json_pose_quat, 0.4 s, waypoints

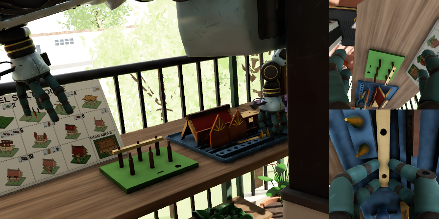R 265 -447 19, 0 0 -100, 95 -31 0, 10, tips 18 -13 130, 19 13 130, -19 13 130, -19 -13 130. L 423 276 258, 2 -21 -98, 100 7 0, 112, tips 19 66 131, 19 -66 131, -19 -66 131, -19 66 131. Base. Camera -298 556 398, 73 -65 -23, -68 -73 -11
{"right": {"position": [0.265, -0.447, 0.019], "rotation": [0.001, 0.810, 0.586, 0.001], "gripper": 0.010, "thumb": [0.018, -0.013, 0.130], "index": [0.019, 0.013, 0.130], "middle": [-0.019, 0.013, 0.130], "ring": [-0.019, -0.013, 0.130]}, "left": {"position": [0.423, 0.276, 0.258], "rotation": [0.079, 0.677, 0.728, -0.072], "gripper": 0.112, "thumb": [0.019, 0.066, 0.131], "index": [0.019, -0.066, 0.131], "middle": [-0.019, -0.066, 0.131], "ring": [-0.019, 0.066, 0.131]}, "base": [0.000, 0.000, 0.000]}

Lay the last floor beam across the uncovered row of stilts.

{"right": {"position": [0.270, -0.403, 0.103], "rotation": [0.000, 0.808, 0.590, 0.001], "gripper": 0.000, "thumb": [0.018, 0.001, 0.124], "index": [0.019, -0.009, 0.119], "middle": [-0.019, -0.008, 0.120], "ring": [-0.019, 0.007, 0.120]}, "left": {"rotation": [0.080, 0.677, 0.729, -0.072], "gripper": 0.111}}
